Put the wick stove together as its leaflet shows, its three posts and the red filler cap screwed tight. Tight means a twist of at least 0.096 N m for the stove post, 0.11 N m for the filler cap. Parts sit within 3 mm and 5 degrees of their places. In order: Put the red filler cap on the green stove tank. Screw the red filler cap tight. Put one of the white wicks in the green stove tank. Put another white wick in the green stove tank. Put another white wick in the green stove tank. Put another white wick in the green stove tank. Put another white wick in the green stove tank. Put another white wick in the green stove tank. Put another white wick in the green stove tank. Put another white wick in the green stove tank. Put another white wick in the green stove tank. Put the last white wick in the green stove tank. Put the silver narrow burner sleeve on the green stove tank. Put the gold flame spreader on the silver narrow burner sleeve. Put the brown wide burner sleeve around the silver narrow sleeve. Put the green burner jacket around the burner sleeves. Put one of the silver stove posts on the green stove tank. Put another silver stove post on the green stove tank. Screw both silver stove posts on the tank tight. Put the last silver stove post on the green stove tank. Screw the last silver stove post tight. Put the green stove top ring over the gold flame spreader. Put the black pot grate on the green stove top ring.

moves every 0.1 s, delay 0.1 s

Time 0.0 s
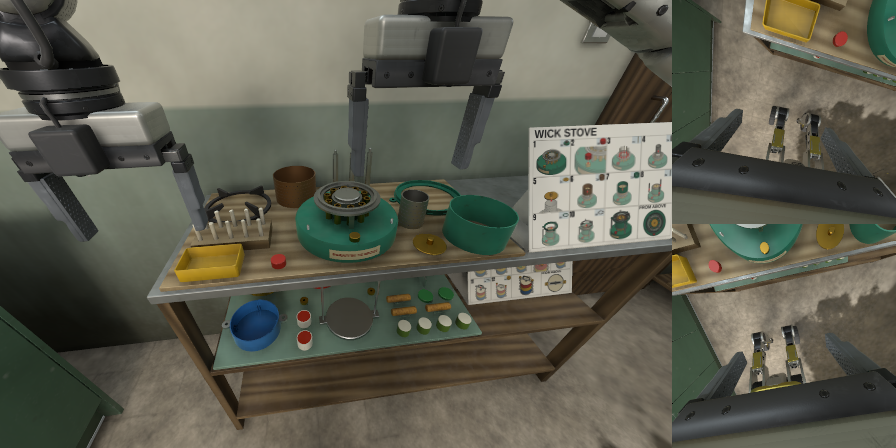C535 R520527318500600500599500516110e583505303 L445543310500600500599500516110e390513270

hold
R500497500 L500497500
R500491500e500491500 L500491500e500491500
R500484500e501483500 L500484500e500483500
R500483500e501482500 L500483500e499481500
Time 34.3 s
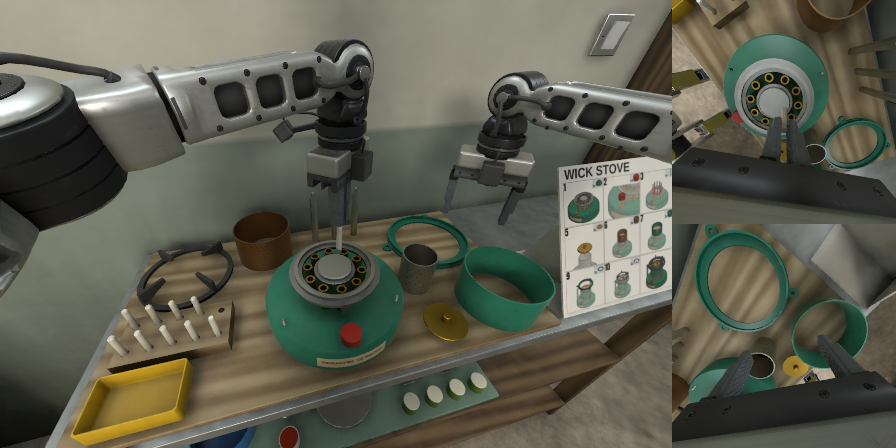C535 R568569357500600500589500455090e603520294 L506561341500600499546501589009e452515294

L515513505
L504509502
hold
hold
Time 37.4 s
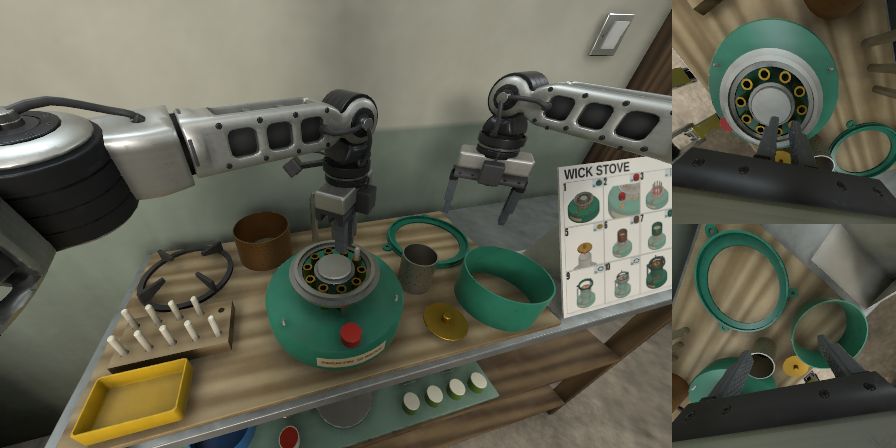C535 R568569357500600500589500455090e603520294 L499573337500600500546500589017e439519296

L450502478
L450504478
L450505478
L451507478
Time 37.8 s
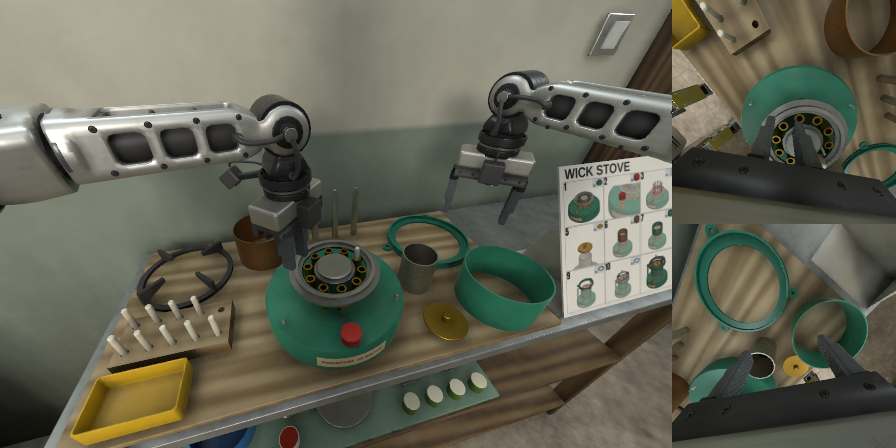C535 R568569357500600500589500455090e603520294 L477574328500600501546499589026e415518290

L451509478
L451513479
L452516479e459507471
L459522482e467510474
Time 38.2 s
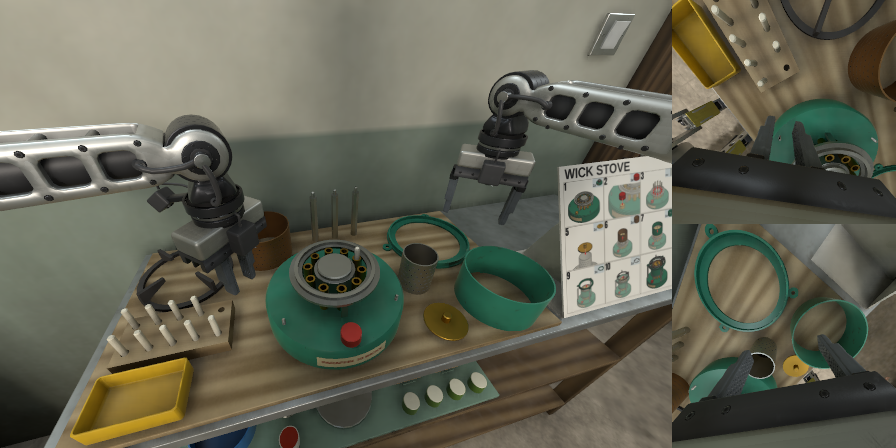C535 R568569357500600500589500455090e603520294 L456579319500600501546499589026e396521279

L470530487e476513480
L483532492
L493528496
L498519499
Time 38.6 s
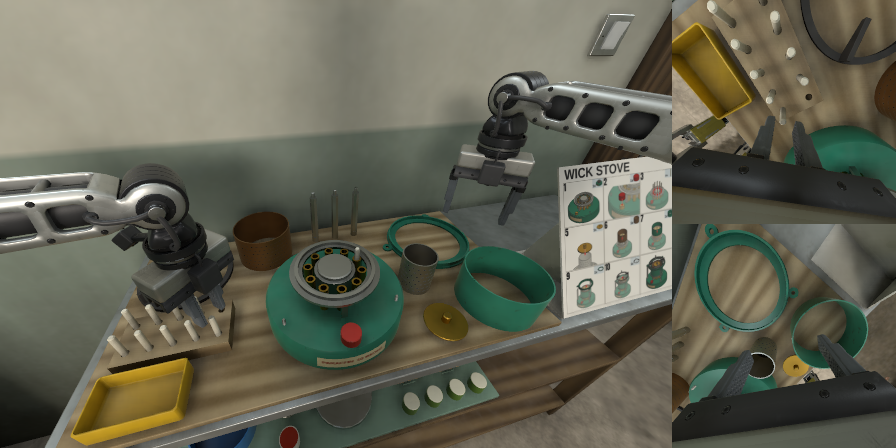C535 R568569357500600500589500455090e603520294 L448592315500600500546500589026e389527273

L500509500
hold
hold
hold
L500500500500500500481
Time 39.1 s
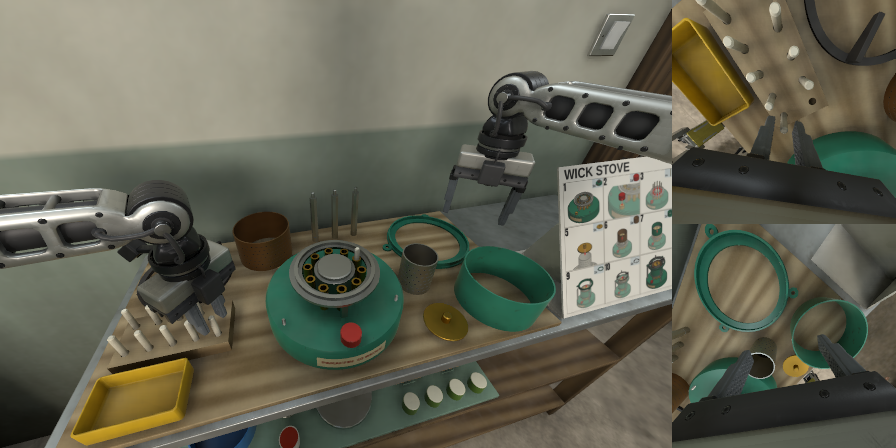C535 R568569357500600500589500455090e603520294 L448594315500600500546500589026e389528273

hold
hold
hold
L500493500500500500497
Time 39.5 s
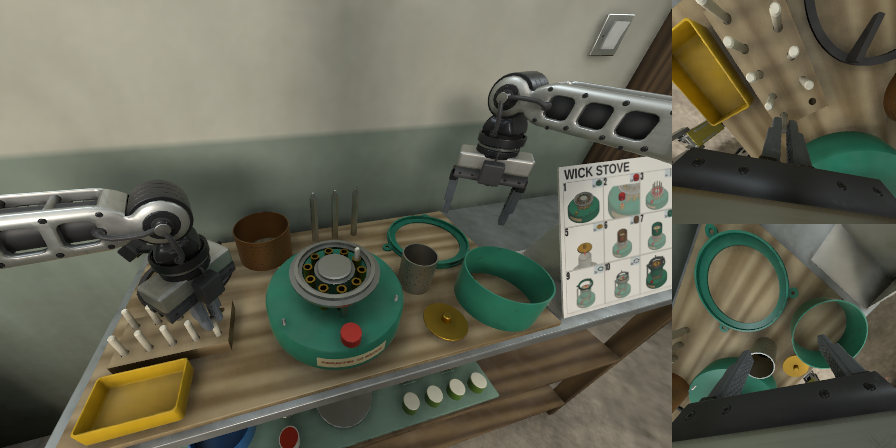C535 R568569357500600500589500455090e603520294 L448594315500600500546500589009e389528274

L500481500
L502468501
L506458502
L516456505
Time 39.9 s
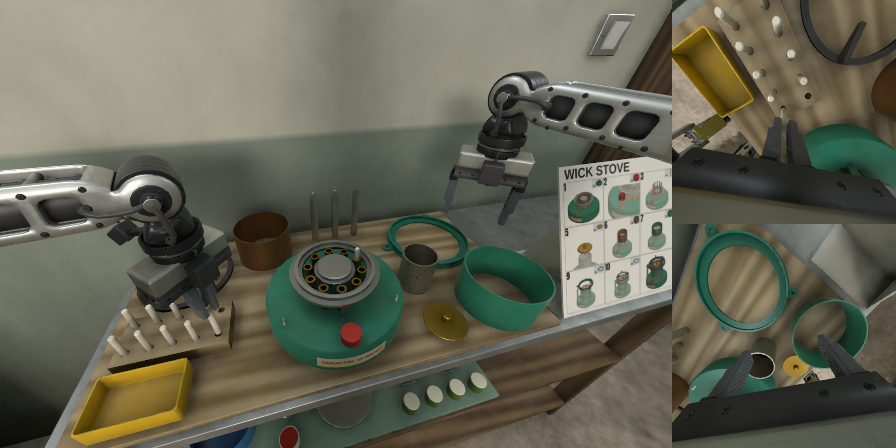C535 R568569357500600500589500455090e603520294 L449581315500600500546500589009e390523273

L528460509e522478516
L538468512e531480522
L543475513e536484524
L546481514e540489524
